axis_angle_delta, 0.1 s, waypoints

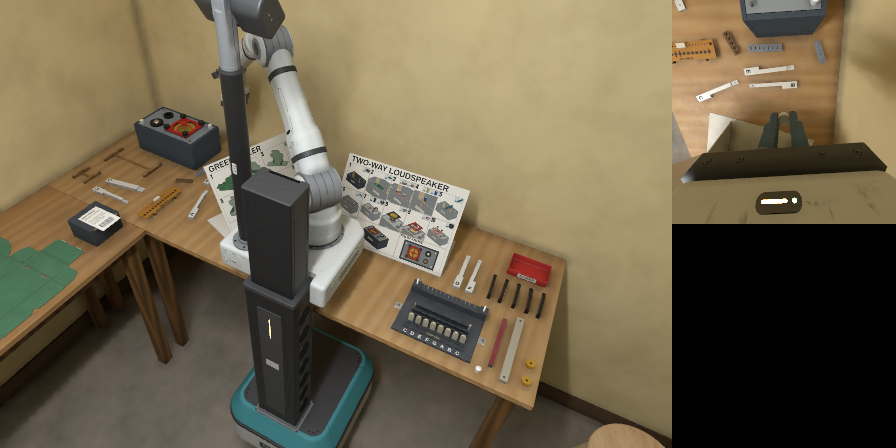R 383 527 1057, -1 11 -99, 100 2 -1, 15. Base. Camera -869 -493 2012, 67 31 -68, 46 -89 5

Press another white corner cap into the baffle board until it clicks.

position: -0.9 2.7 -1.2; rotation: 0.22 -0.03 0.98 3.1; gripper: 0.0
base: 0.0 0.0 0.0
